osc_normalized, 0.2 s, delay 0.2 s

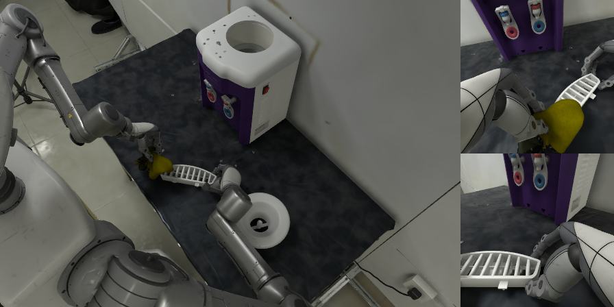R 489 -46 28, -13 56 -82, 97 23 0, 34, tips 14 24 134, 26 75 135, 7 74 135, -11 67 131. L 410 131 107, -15 -35 -93, -98 -8 19, 8, tips 15 -31 136, 25 -54 136, 10 -56 138, -11 -48 130. Base. Camera 100 -424 1088, 41 32 -85, 64 -77 1

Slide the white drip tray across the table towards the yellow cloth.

[0.000, 0.000, 0.000, 0.000, 0.000, 0.000, 0.63, 0.000, 0.000, 0.000, 0.000, 0.000, 0.000, 0.000, 0.000, 0.000, 0.000, 0.000, 0.000, 0.030, -0.075, -0.075, 0.010, -0.008, -0.001, 1.00, 0.000, 0.000, 0.000, 0.000, 0.000, 0.000, 0.000, 0.000, 0.000, 0.000, 0.000, 0.000, 0.000, 0.000, 0.000]
